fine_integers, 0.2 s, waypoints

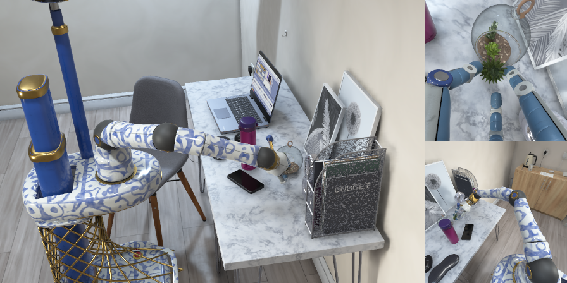R 684 -113 80, 42 65 -63, 80 -59 -7, 44, tips 0 -30 149, 13 15 156, -34 20 147. Camera 267 -1671 1180, 9 85 -52, 99 -14 -6
68423,-11330,7978,-22487,-10834,-10145,4371,0,-2980,14856,1305,1504,15591,-3440,2010,14684

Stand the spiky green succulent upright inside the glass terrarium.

69082,-10110,7455,-22652,-10225,-10053,2874,0,-2600,14724,1002,1004,15490,-3459,2037,14678
